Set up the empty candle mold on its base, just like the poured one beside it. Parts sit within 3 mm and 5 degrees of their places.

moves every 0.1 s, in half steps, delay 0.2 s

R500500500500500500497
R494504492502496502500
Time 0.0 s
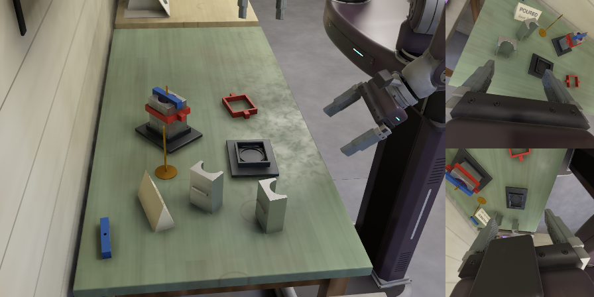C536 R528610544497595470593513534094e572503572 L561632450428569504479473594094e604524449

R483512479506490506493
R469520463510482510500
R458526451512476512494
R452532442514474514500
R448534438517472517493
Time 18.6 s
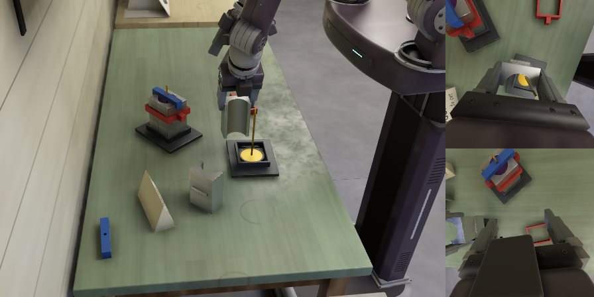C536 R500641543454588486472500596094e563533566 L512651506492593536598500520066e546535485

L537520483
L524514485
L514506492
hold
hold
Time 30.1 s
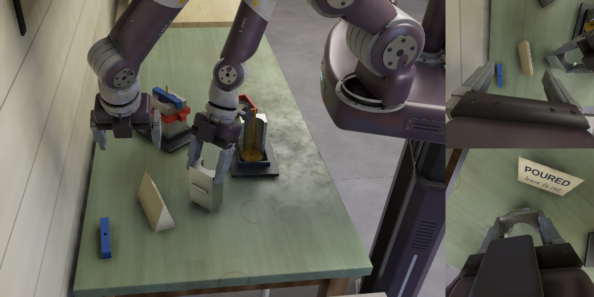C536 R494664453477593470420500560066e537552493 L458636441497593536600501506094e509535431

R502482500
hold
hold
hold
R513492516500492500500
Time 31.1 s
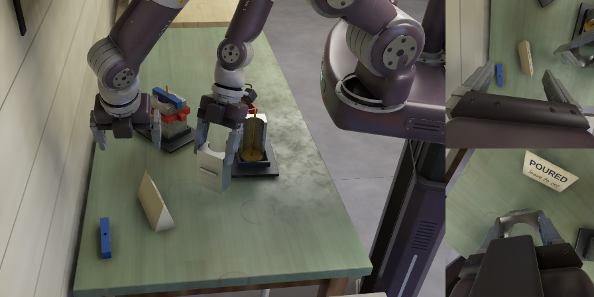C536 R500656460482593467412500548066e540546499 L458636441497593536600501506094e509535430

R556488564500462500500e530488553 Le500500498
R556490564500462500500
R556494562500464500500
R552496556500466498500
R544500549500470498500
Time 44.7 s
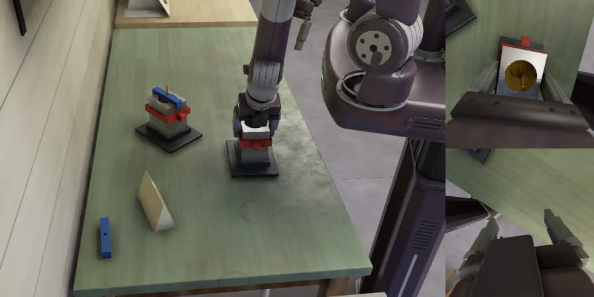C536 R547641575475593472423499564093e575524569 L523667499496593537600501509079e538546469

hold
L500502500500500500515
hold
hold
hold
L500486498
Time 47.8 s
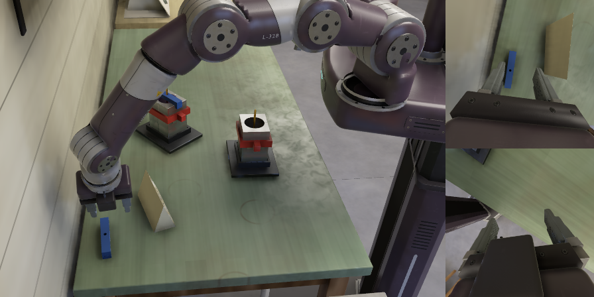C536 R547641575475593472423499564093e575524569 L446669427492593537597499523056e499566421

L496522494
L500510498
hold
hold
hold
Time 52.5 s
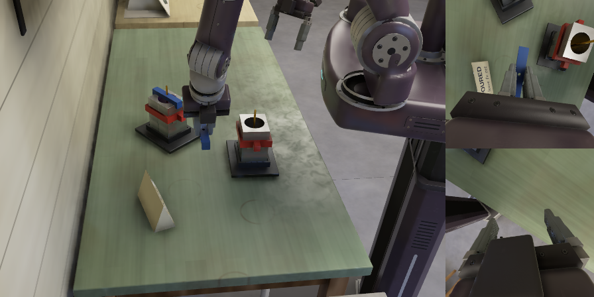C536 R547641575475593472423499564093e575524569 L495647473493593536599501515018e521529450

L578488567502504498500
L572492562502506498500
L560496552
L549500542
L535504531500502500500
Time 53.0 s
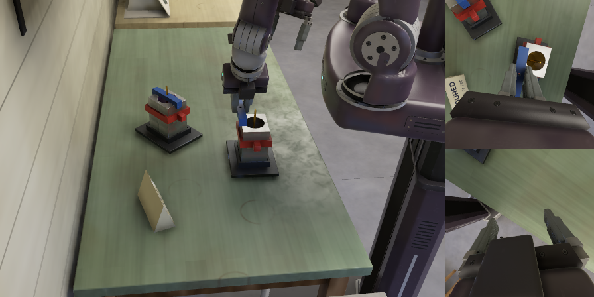C536 R547641575475593472423499564093e575524569 L515644492495593537599501511018e537525462

L521508517
L510506508
hold
hold
hold
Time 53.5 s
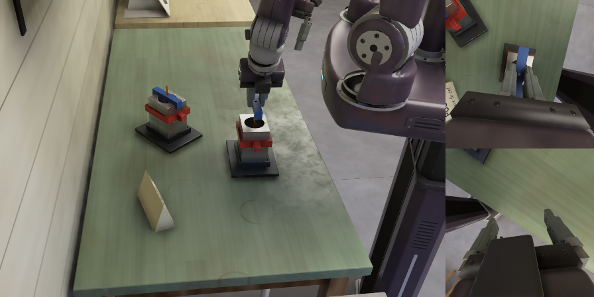C536 R547641575475593472423499564093e575524569 L523645499496593537600501510018e543526466

L500502500502502500500
L500506502
L500506500
L500506500e490504506
L500508500e490506506
L500508500
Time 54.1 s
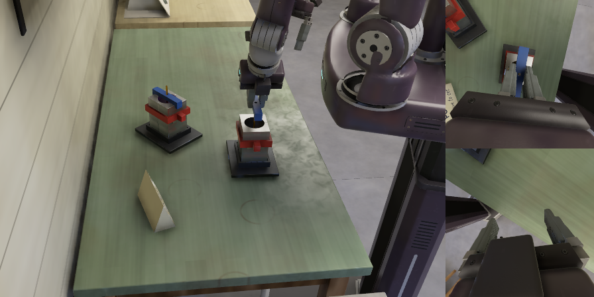C536 R547641575475593472423499564093e575524569 L523646500496593538600500509018e543527466

L500510498
L500510498
L502512498
hold
hold
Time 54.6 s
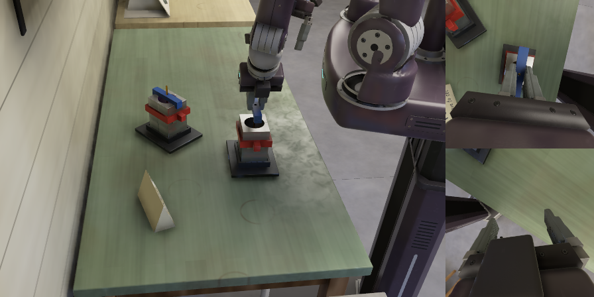C536 R548641575475593472423499564093e575524569 L523648500496592538600501509018e541528467

hold
L500502498
L500496498
L500492498
L500490498
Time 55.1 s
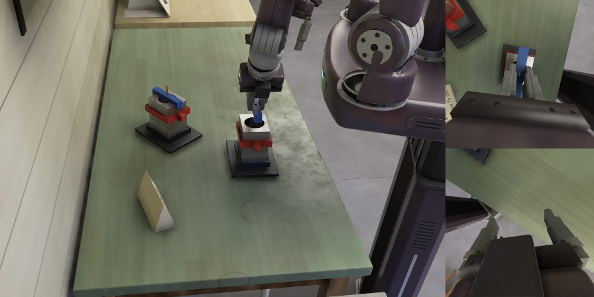C536 R548641575475593472423499564093e575524569 L523648500496592538600501509018e541528467

L502496498
hold
L500504500
L500508500
L500510498
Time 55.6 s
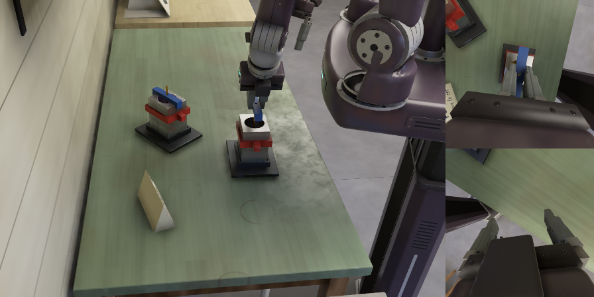C536 R547641575475593472423499564093e575524569 L524647499496593538600501509018e542527466

L500510498
hold
hold
L500500500
hold
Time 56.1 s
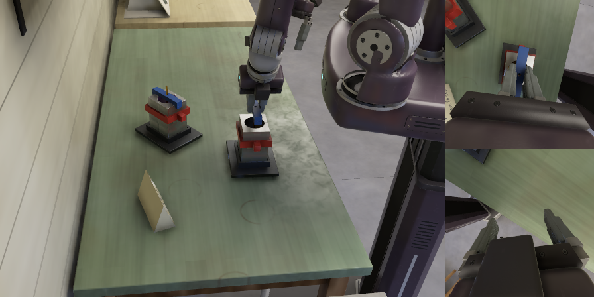C536 R547641575475593472423499564093e575524569 L523649499496592538600500509018e541529467

hold
L500506498
L500512498
L502518500
L502522500
L500522498
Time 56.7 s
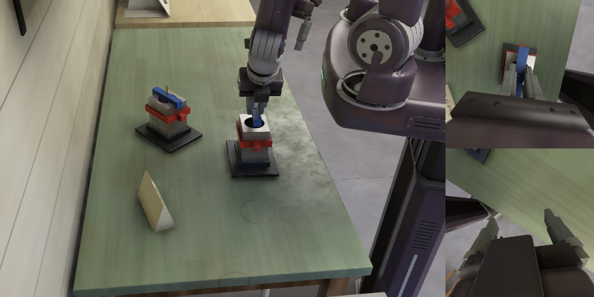C536 R547641575475593472423499564093e575524569 L523651499496592538600500509018e540531467

L500518498
L500514498
L500510500
L502508498
L500506498
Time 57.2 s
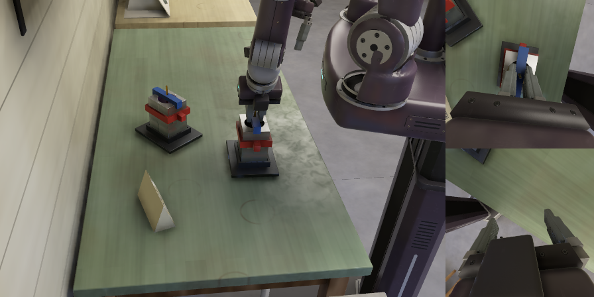C536 R547641575475593472423499564093e575524569 L523656500496592538600500509018e539536468

hold
hold
hold
L502500498500500500518
hold
hold
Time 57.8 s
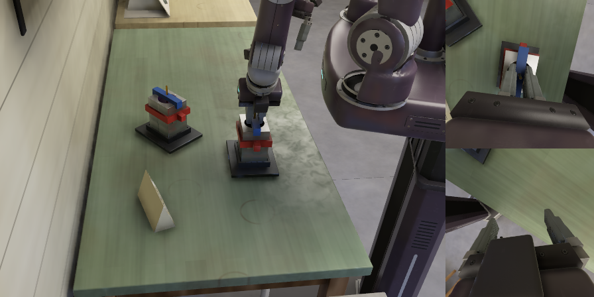C536 R547641575475593472423499564093e575524569 L523657500496592538600501509018e539537468

L500500500
L500490500500500500503
L500472498
L501458484500500500520
L505450464
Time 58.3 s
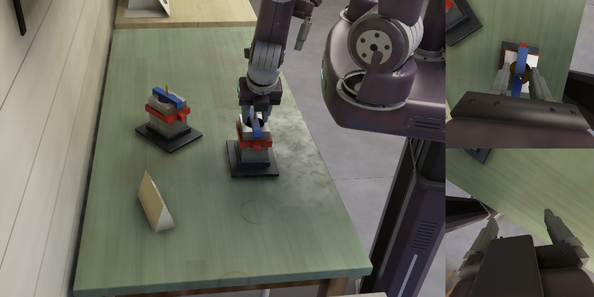C536 R547641575475593472423499564093e575524569 L523656500496592538600501509039e540536468

L506446444500500498527
L508444426
L507450420500500498508
L507456420
L508466426500500500500
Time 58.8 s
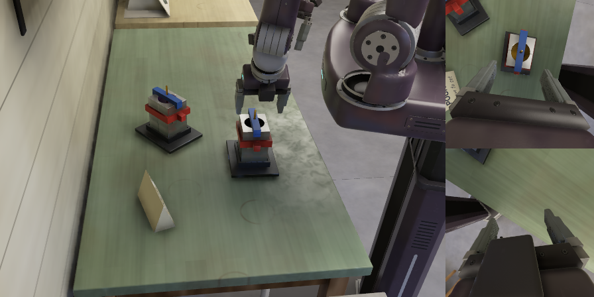C536 R547641575475593472423499564093e575524569 L525641486496592538600500509094e543523458

L506478436
L506492452
L505504470
L501508484
hold
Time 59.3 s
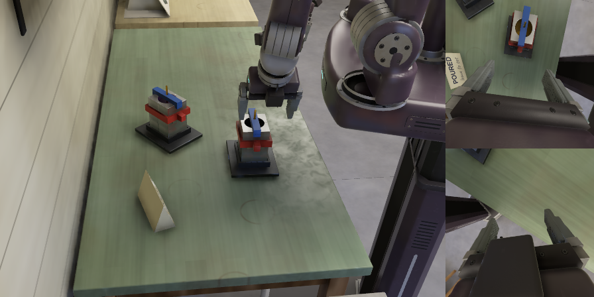C536 R547641575475593472423499564093e575524569 L526635469496592539600501509094e545515446

hold
hold
hold
hold
hold
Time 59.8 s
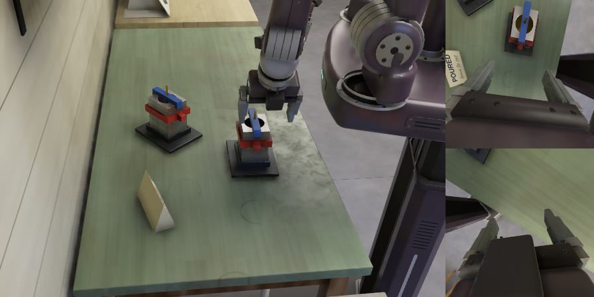C536 R547641575475593472423499564093e575524569 L526636467496592538600500509094e544515445

hold
hold
hold
hold
hold
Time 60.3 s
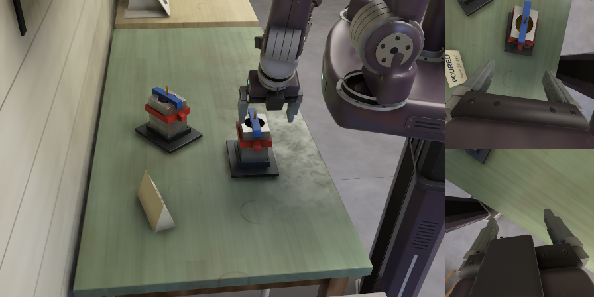C536 R547641575475593472423499564093e575524569 L526636467496592538600500509094e544515445

done
